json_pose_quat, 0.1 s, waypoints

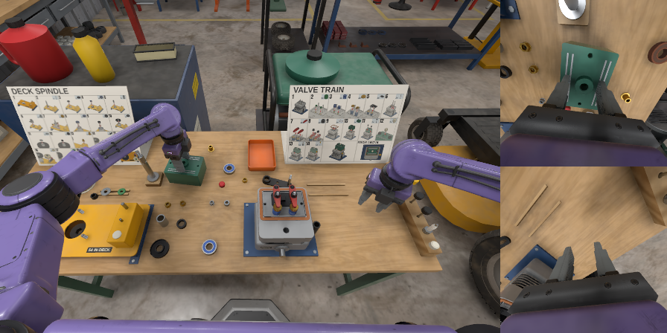R 428 -350 132, 0 0 -100, -48 -88 0, 40. L 610 252 84, 0 0 -100, 99 -12 0, 50. Base. Camera 124 1 715, 60 1 -80, 1 -100 0
{"right": {"position": [0.428, -0.350, 0.132], "rotation": [0.001, 0.969, -0.248, 0.000], "gripper": 0.040}, "left": {"position": [0.610, 0.252, 0.084], "rotation": [0.002, -0.748, -0.664, -0.001], "gripper": 0.050}, "base": [0.000, 0.000, 0.000]}

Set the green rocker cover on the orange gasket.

{"right": {"position": [0.428, -0.349, 0.132], "rotation": [0.001, 0.968, -0.252, 0.001]}, "left": {"rotation": [0.002, -0.744, -0.668, 0.000], "gripper": 0.010}}
